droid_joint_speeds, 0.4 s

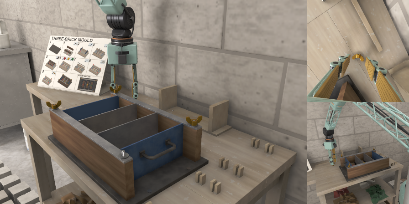R joints -16 52 87 0 42 -30, 879 239 46, 0 0 -100, 72 -70 0, 57. Torso joints 159. Base. Camera 164 -610 448, 68 65 -35, 69 -73 -2

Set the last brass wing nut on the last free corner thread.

[0.00, 0.05, 0.00, 0.00, -0.04, 0.00, 0.79, 0.000, 0.000, 0.000, 0.000]
